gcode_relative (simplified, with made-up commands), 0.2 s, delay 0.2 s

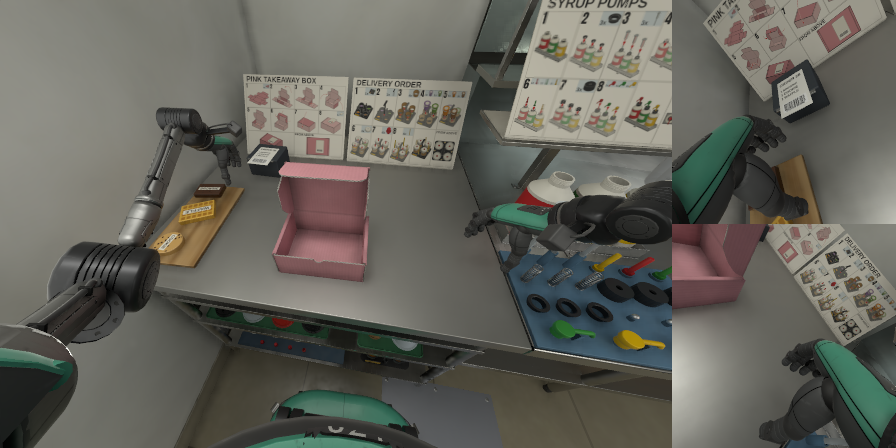R 432 -264 131, 0 0 -100, 90 44 0, 79, tips 15 0 125, 21 94 126, 4 94 125, -13 95 121, -28 95 107. L 661 399 118, -1 2 -100, -99 -14 0, 78, tips 15 0 125, 21 -93 125, 4 -94 125, -12 -94 122, -28 -95 107. Base. Head 7 42. Camera 118 10 508, 67 9 -73, 12 -99 -1

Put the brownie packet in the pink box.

T1 G91 G1 X-1.0 Y2.1 Z1.0 A-0.1 B0.0 C0.0 S79.7
T2 G91 G1 X-0.8 Y2.4 Z-0.5 A-0.1 B0.0 C0.0 S78.5
M100 (base) 1.1 42.0 -0.7
